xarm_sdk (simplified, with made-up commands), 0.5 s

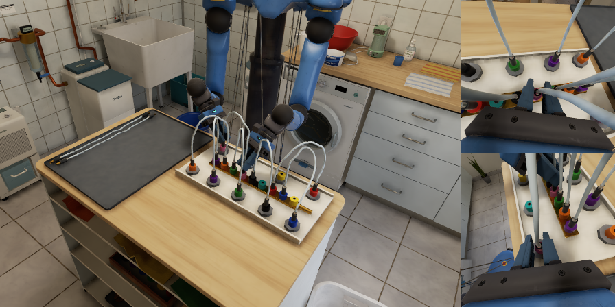R 480 -98 83, 37 60 -71, 84 -54 -2, 21. L 627 1 82, 49 -50 -72, -71 -71 1, 21. Base. Camera 1554 90 820, -79 -12 -60, -18 98 5
right.set_servo_cartesian([479.5, -98.1, 83.0, -178.7, -44.6, 56.1])
right.set_gripper_position(186)
left.set_servo_cartesian([627.3, 1.0, 82.3, 179.5, -44.0, -44.7])
left.set_gripper_position(187)
base.move(0.0, 0.0, 0.0)

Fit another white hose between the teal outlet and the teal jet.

right.set_servo_cartesian([462.2, -129.1, 96.5, -178.7, -44.6, 56.0])
left.set_servo_cartesian([602.4, 26.6, 95.6, 179.5, -44.0, -44.7])
base.move(0.1, 0.0, 0.0)
